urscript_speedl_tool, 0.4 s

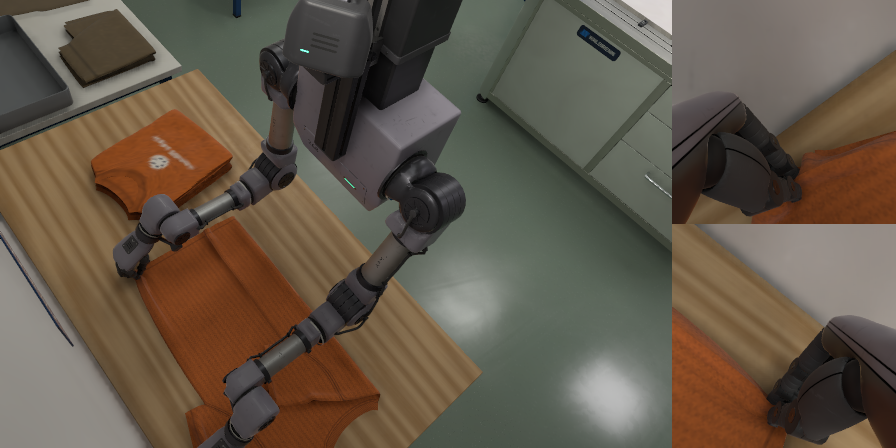R -329 1343 642, -2 100 -2, -76 -3 -65, 0, tips 14 38 125, 21 49 125, 5 51 126, -11 47 122, -28 49 110. L -74 1329 189, -3 100 -3, 75 4 66, 0, tips 14 -38 125, 21 -51 126, 5 -49 127, -11 -47 122, -28 -48 109. Base. Camera 1362, 14 84 53, 99 -16 0

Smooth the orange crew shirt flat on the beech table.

speedl(in_tool([0.000, -0.012, -0.031, -0.05, 0.00, -0.01]), a=5) # right
rq_move(255) # right
set_thumb([0.000, 0.000, 0.000]) # right
set_index([0.000, 0.000, 0.000]) # right
set_middle([0.000, 0.000, 0.000]) # right
set_ring([0.000, 0.000, 0.000]) # right
set_little([0.000, 0.000, 0.000]) # right
speedl(in_tool([0.000, 0.037, -0.086, 0.05, 0.00, 0.00]), a=5) # left
rq_move(255) # left
set_thumb([0.000, 0.000, 0.000]) # left
set_index([0.000, 0.000, 0.000]) # left
set_middle([0.000, 0.000, 0.000]) # left
set_ring([0.000, 0.000, 0.000]) # left
set_little([0.000, 0.000, 0.000]) # left
set_base([0.000, 0.000, 0.000])
